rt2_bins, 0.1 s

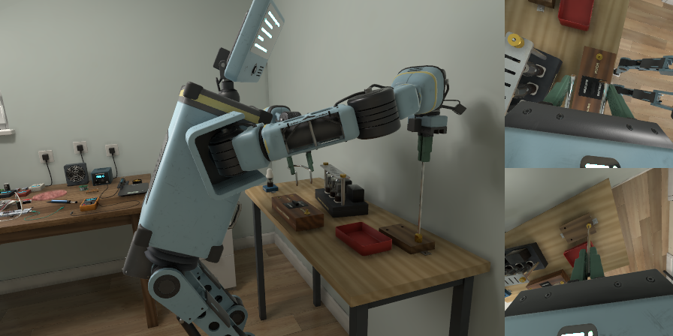R 613 -256 290, 0 0 -100, -15 -99 0, 6. L 390 114 196, 2 -44 -90, -100 -4 -1, 67. Base. Camera -84 -1029 506, 23 95 -23, 97 -25 -6

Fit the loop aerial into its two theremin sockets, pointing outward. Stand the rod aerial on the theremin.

0 128 128 128 128 128 128 255 121 146 119 129 128 128 122 128 128 128
